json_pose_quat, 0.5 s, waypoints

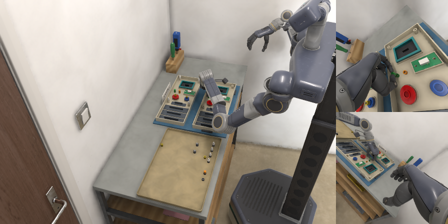R 353 -387 231, 11 22 -97, 84 50 21, 66, tips 14 6 125, 21 87 126, 4 87 125, -12 88 122, -28 89 109. L 521 -91 35, 2 1 -100, -37 93 0, 1, tips 18 -35 106, 20 -55 108, 7 -45 63, -10 -43 56, -22 -42 51. Base. Camera -84 1281 1228, 41 -63 -66, -86 -51 -5
{"right": {"position": [0.353, -0.387, 0.231], "rotation": [0.008, -0.483, -0.867, -0.125], "gripper": 0.066, "thumb": [0.014, 0.006, 0.125], "index": [0.021, 0.087, 0.126], "middle": [0.004, 0.087, 0.125], "ring": [-0.012, 0.088, 0.122], "little": [-0.028, 0.089, 0.109]}, "left": {"position": [0.521, -0.091, 0.035], "rotation": [0.012, -0.189, 0.982, 0.002], "gripper": 0.001, "thumb": [0.018, -0.035, 0.106], "index": [0.020, -0.055, 0.108], "middle": [0.007, -0.045, 0.063], "ring": [-0.010, -0.043, 0.056], "little": [-0.022, -0.042, 0.051]}, "base": [0.000, 0.000, 0.000]}

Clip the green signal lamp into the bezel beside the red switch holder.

{"right": {"thumb": [0.015, 0.006, 0.125], "ring": [-0.012, 0.089, 0.122], "little": [-0.027, 0.090, 0.109]}, "left": {"position": [0.523, -0.091, 0.025], "rotation": [0.023, -0.189, 0.982, 0.003], "gripper": 0.000, "thumb": [0.020, -0.041, 0.104], "index": [0.021, -0.049, 0.103]}}
